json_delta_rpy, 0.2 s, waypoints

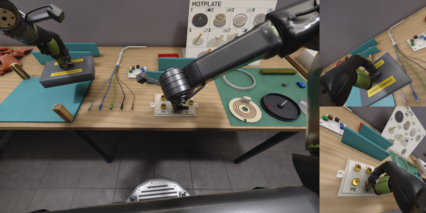R 415 -96 895, 0 0 -100, 89 -46 0, 3, tips 15 37 124, 23 54 125, 6 56 125, -10 40 67, -21 39 60. L 528 298 1025, 0 0 -100, -98 -17 1, 9, tips 16 -35 124, 24 -59 125, 7 -58 125, -10 -43 56, -22 -41 51. Base. Head -5 53. Camera 95 -5 1300, 60 -5 -80, -8 -100 0

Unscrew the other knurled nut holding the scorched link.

{"right": {"position": {"x": -3.3, "y": -0.8, "z": -5.9}, "rotation": {"roll": 0.1, "pitch": 0.6, "yaw": 27.5}, "grip": 0.06, "thumb": {"thumb_x": 0.0, "thumb_y": -0.2, "thumb_z": 0.1}, "index": {"index_x": 0.5, "index_y": 3.3, "index_z": 1.1}, "middle": {"middle_x": 0.1, "middle_y": 0.8, "middle_z": 0.4}, "ring": {"ring_x": 0.0, "ring_y": 0.0, "ring_z": 0.1}, "little": {"little_x": 0.6, "little_y": 0.2, "little_z": 0.2}}, "left": {"position": {"x": 0.4, "y": 0.4, "z": 0.1}, "grip": 0.00, "thumb": {"thumb_x": 0.5, "thumb_y": -18.8, "thumb_z": -6.9}, "index": {"index_x": -1.2, "index_y": 7.4, "index_z": -2.4}, "middle": {"middle_x": -0.8, "middle_y": 10.7, "middle_z": -4.9}, "ring": {"ring_x": -0.1, "ring_y": -0.3, "ring_z": -0.3}, "little": {"little_x": 0.4, "little_y": 0.0, "little_z": 0.0}}, "base": {"forward": -0.1, "left": -0.2, "turn_left": 0.0}}
